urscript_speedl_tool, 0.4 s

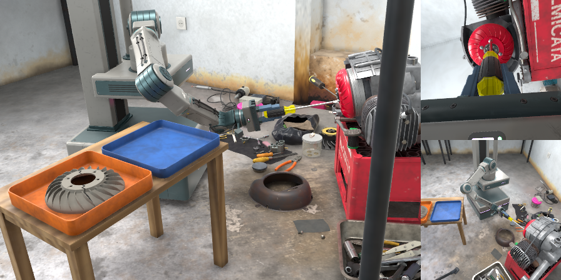R 210 595 1519, 98 -18 -12, 20 97 17, 31. Base. Camera 952, -2 42 91, 100 6 0

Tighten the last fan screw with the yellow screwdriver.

speedl(in_tool([0.001, -0.005, -0.001, 0.00, 0.01, 1.01]), a=5)
rq_move(206)
set_base([0.000, 0.000, 0.002])
